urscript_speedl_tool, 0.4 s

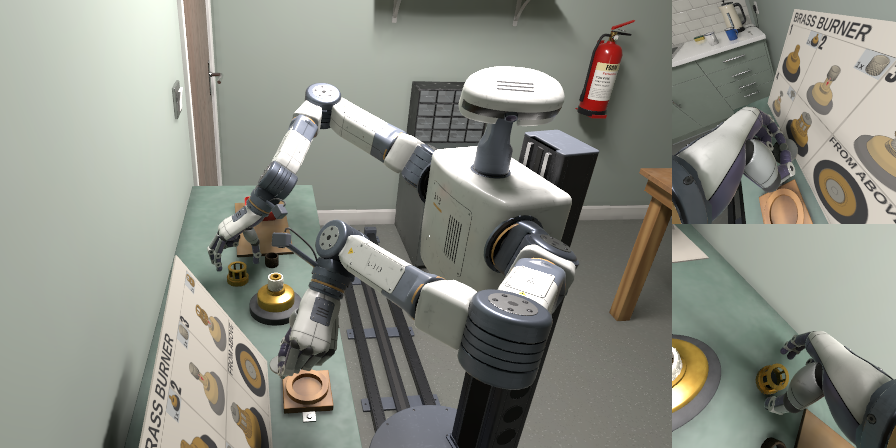R -204 714 1074, 0 100 0, -95 0 -31, 73, tips 15 2 125, 24 91 126, 7 90 125, -10 41 66, -22 39 59. L -61 634 651, -44 90 -2, -4 0 100, 3, tips 18 -33 106, 18 -58 108, 6 -45 63, -10 -43 56, -22 -42 51. Base. Camera 772, 2 49 87, 100 -5 0

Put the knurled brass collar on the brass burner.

speedl(in_tool([-0.002, -0.002, 0.093, 0.00, 0.00, 0.00]), a=5) # right
rq_move(87) # right
set_thumb([0.000, 0.009, 0.000]) # right
set_index([0.000, -0.008, 0.000]) # right
set_middle([0.000, -0.014, 0.000]) # right
set_ring([0.000, 0.000, 0.000]) # right
set_little([0.000, 0.000, 0.000]) # right
speedl(in_tool([0.000, 0.000, 0.000, 0.00, 0.00, 0.00]), a=5) # left
rq_move(255) # left
set_thumb([0.000, 0.000, 0.000]) # left
set_index([0.000, 0.000, 0.000]) # left
set_middle([0.000, 0.000, 0.000]) # left
set_ring([0.000, 0.000, 0.000]) # left
set_little([0.000, 0.000, 0.000]) # left
set_base([0.000, 0.000, 0.000])
